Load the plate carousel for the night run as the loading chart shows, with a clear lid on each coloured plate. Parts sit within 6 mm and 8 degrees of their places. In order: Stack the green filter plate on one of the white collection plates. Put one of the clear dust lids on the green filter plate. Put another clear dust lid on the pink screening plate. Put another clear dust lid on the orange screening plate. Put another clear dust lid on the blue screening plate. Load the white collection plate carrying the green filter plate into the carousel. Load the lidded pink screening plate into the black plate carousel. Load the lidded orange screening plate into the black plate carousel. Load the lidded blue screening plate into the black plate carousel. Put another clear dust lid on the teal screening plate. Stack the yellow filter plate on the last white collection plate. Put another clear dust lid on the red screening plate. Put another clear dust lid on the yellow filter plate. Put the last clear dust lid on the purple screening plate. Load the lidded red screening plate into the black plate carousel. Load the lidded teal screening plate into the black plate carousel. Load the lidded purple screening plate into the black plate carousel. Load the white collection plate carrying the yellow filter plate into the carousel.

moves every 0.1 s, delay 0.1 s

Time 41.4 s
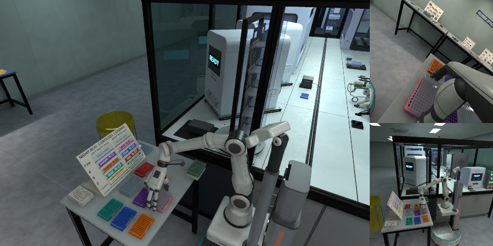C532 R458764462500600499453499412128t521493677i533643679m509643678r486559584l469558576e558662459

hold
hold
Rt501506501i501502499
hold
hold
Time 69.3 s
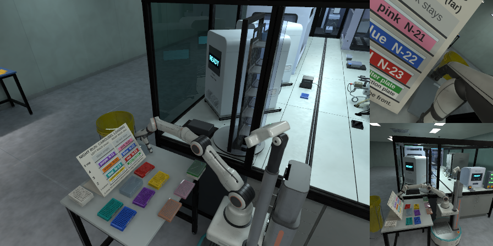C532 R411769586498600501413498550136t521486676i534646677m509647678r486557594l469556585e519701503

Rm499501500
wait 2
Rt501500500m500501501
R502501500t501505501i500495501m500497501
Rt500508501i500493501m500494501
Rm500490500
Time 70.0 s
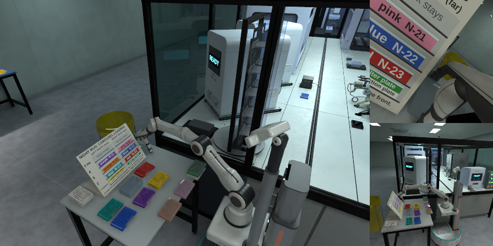C532 R411769586498600501413498550135t522489676i533643678m509646678r486557594l469556585e520700503

Rt500506500i500496500m500490500
Rt500500501i500501500m500495500
Rt500503501i500499500m500499500
Rt500507501i500498500m500498500r500500497l501500497
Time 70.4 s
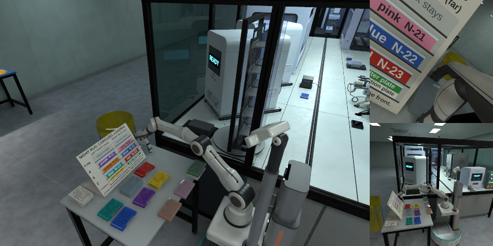C532 R411769586498600501413498550128t521491677i534641678m509641678r486557594l469556585e519700503

Rr500500496
Ri500498501m500497501r500500496l501501496
Ri500497501r500500496l501501496
hold
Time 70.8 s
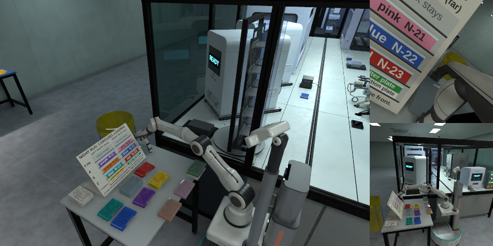C532 R411769586498600501413498550127t521493676i534641678m509641677r486557590l470556581e519700503

Rr500501496l500501497
hold
hold
R502491498r499502498l500500499
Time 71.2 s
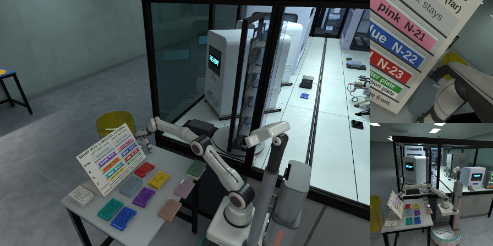C532 R411769586498600501413498550126t521493676i534640678m509641678r486558585l470558577e520700503

R505479498
R513464498
R523458496500499500500
R534469490499497500500
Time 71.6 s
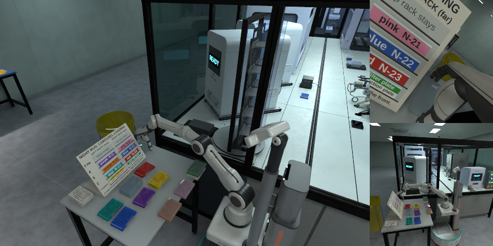C532 R417756586498600501413498549126t521493676i534640678m509641678r485559584l469558576e524694501

R542484485499496499500
R544494477499494499500
R544497466499490500500
R537499454499486499500
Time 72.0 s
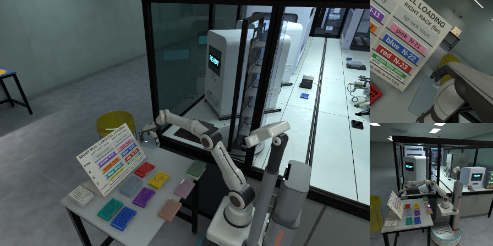C532 R432752578498600501410498543126t521493676i534640678m509641678r485559584l469558576e539677491

R526499446499483499500
R513500441499481499500
R503500439498481498500
R495500438498481498500
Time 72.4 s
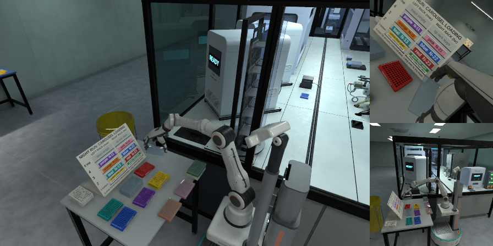C532 R442752555497600502402497518126t521493676i534640678m509641678r485559584l469558576e548668479

R490500439498480499500
R486499440498481499500
R484499442498482499500
R482500442498481500500
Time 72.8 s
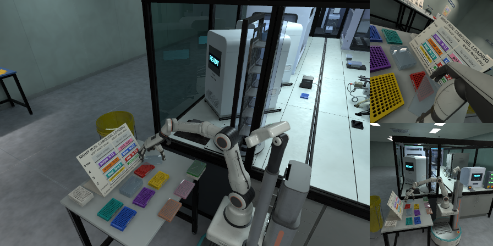C532 R438752529499600501400499490126t521493676i534640678m509641678r485559584l469558576e549666472

R481500441498481500500
R480499442498482500500
R479499441499482500500
R480500442499482500500
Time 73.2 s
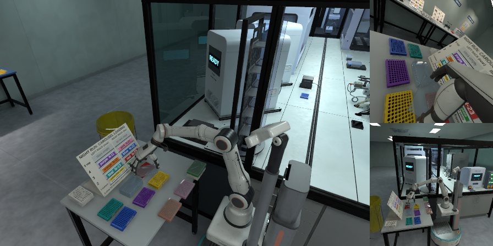C532 R429752503499600500407499463126t521493676i534640678m509641678r485559584l469558576e545667469

R481500442498482500500
R482499443498482500500
R482499442498482501500
R483500442498482501500
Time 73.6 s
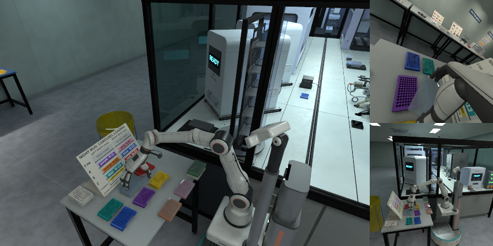C532 R421752478500600500421500439126t521493676i534640678m509641678r485559584l469558576e538669465

R483499442499482500500
R483500443499482500500
R484501448499484501500
R487505455498486501500
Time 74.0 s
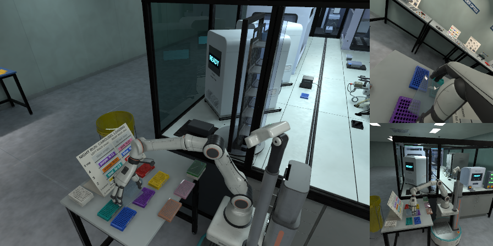C532 R413752450500600500443500418126t521493676i534640678m509641678r485559584l469558576e528674461

R489511463498488501500
R492517472498492500500
R495519482499495500500
R498516491499497501500
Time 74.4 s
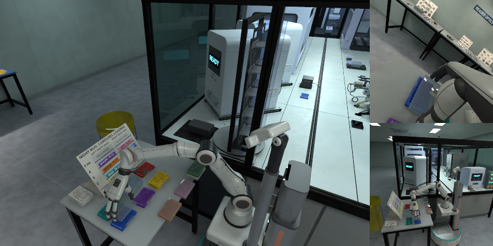C532 R409758438500600499454500411126t521493676i534640678m509641678r485559584l469558576e520679458

R500511496
R501506499
hold
hold
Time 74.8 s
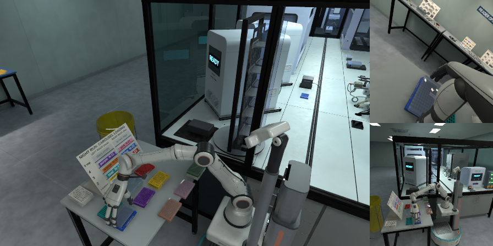C532 R408763436500600499456499410126t521493676i534640678m509641678r485559584l469558576e520679458

hold
hold
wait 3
R501499501498500499500
R502500501496500498500
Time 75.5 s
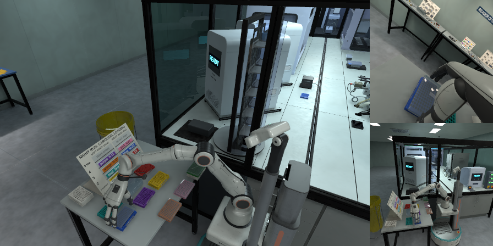C532 R408763436500600498455498410126t521493676i534640678m509641678r485559584l469558576e519679459

R502501502495500497500
R502501502496500498500
R502503501497500499500
R502505500
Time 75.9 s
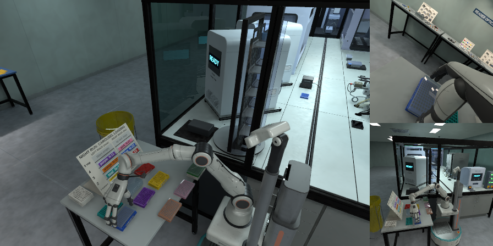C532 R409763436503600492455494411126t521493676i534640678m509641678r485559584l469558576e517681460

R502504500
R502501499
R502498496
R503498494
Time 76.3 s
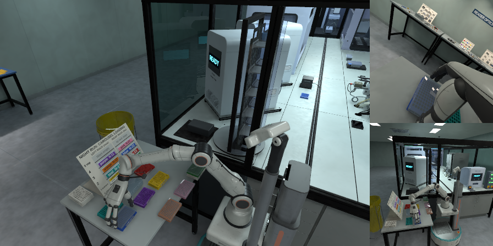C532 R409765436503600491455494411126t521493676i534640678m509641678r485559584l469558576e517681460

R503499496501500500500
R502500499502500501500
R502502499503499502500
R502503499504499502500
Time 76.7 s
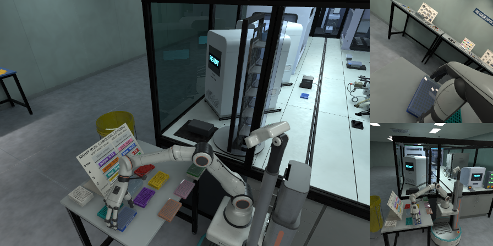C532 R410765434503600493456495411126t521493676i534640678m509641678r485559584l469558576e518680459

R502502499504500502500
R502501499503500502500
hold
hold
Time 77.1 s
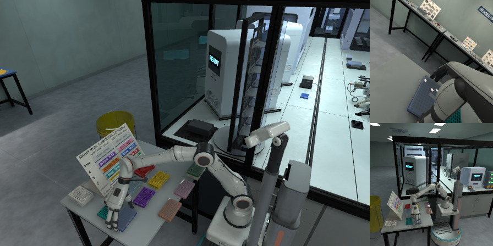C532 R410767434500600499456499410126t521493676i534640678m509641678r485559584l469558576e520679458

hold
R509499496
R517499491500501501500
R525498486
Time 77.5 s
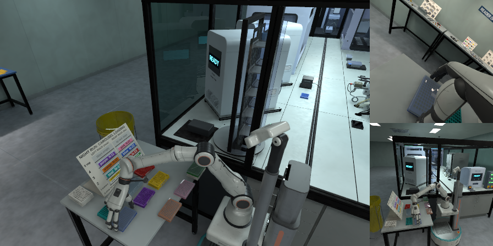C532 R412767433500600498456499410126t521493676i534640678m509641678r485559584l469558576e523677457

R529498484500501500500
R531499482500502499500
R532499482500502500500
R533498481500502500500
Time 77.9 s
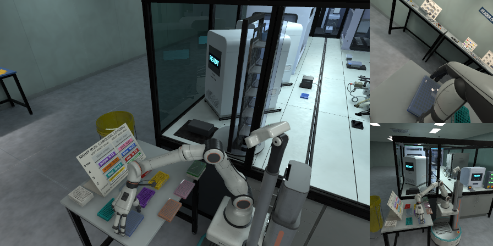C532 R424767425499600499453498412126t521493676i534640678m509641678r485559584l469558576e535669454

R532498481
R531499482500501499500
R531499483500502499500
R528498485
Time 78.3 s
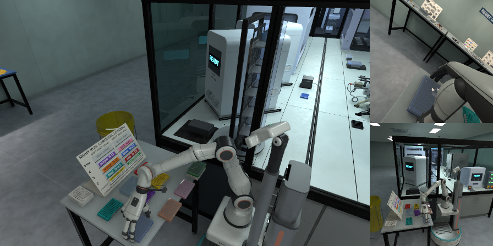C532 R438767417499600499451499413126t521493676i534640678m509641678r485559584l469558576e548664452

R524499487
R518499490
R514499492
R511499494500501500500
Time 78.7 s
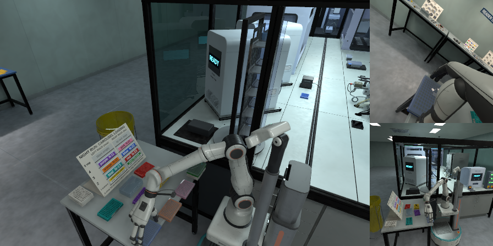C532 R448767412499600499450499413126t521493676i534640678m509641678r485559584l469558576e555663451

R508499496
R505499498499500499500
hold
hold
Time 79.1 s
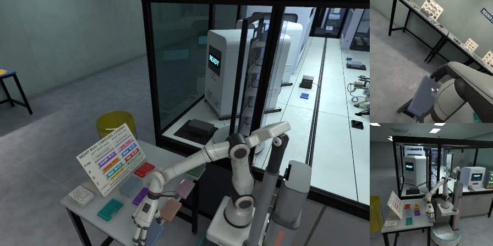C532 R450767410500600499450499414126t521493676i534640678m509641678r485559584l469558576e557662451

hold
Rt501504501m500498500
Rt500501500i500499500m500499500
Rt500499500i500501500m500501500
Rt500499500i500502500m500502500
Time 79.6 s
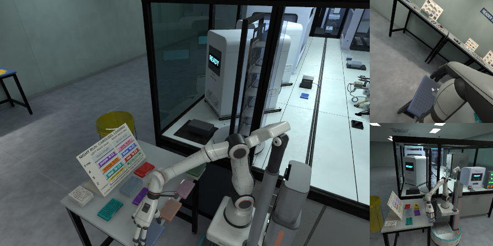C532 R450767410500600498450499414129t521491676i534641678m509641678r485559584l469558576e556662451

Rt500498500i500502500m500502500
Rt500498500i500503500m500503500
Rt500496500m500504500r500500503l500500502
Ri500502500m500503500r500498506l501498504
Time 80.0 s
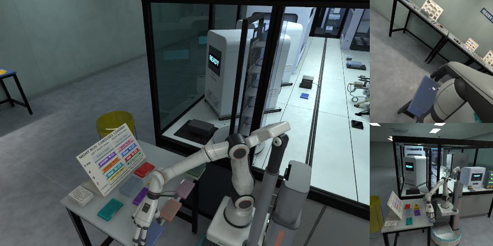C532 R450767410500600498450499414136t521488676i534645678m509645678r485559586l469557578e556662451

Rr500498506l501498504
Rr500498505l501498504
Rr500500503l501500502
R501498501r500500503l501500503
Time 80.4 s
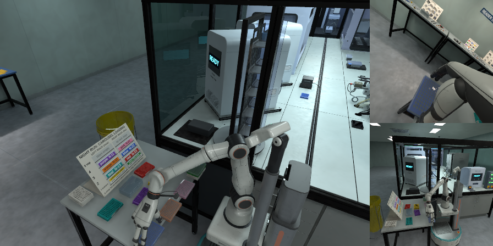C532 R450767410500600498450499414136t521487676i534646678m509646678r486557591l469555582e556662451

R501496501
R500490500
R500483500l500500501
R501476500
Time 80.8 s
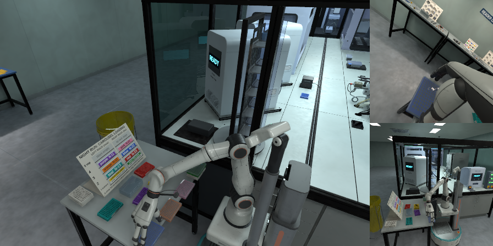C532 R450763410500600498450498414136t521487676i534646678m509646678r486557593l470555584e558662451

R501473501
R501475501
R501481501500500500500
R500488500
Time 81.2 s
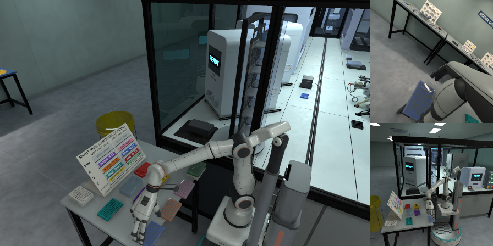C532 R450753410499600498450498414136t521487676i534646678m509646678r486557593l469555585e561661452

R501495500
hold
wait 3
R501498501
R501495501e500496500
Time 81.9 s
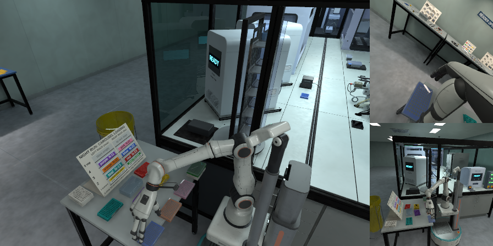C532 R450752410500600498450499414136t521487676i534646678m509646678r486557593l469555585e562661452

R501489501e500490500
R501484501e500484500
R501480500e500480500
R501476500e500479500
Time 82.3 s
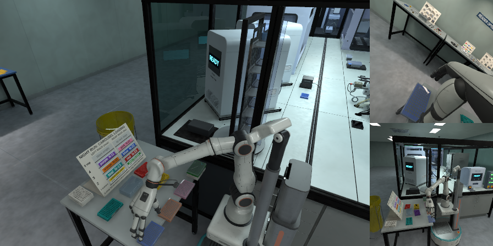C532 R450745410500600498450498414136t521487676i534646678m509646678r486557593l469555585e562655452

R501473501e501479500
R501474501e501479500
R501478500e500480500
R501479500e499480500
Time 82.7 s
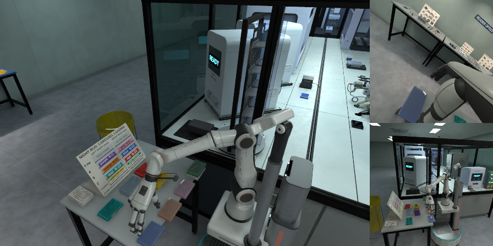C532 R450734410499600498450498414136t521487676i534646678m509646678r486557593l469555585e562646452

R501481501e499480500
R501480501e500479500
R501479501e500479500
R501478501e500479500
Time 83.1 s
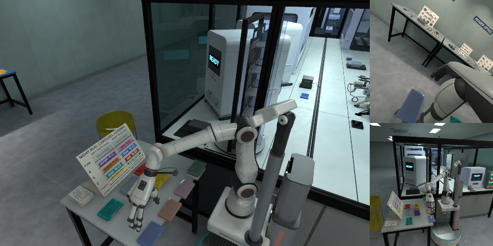C532 R450726410500600498450498414136t521487676i534646678m509646678r486557593l469555585e562637452

R501478501e500479500
R501478501e500479500
R501478501e500479500
R501479500e500479500
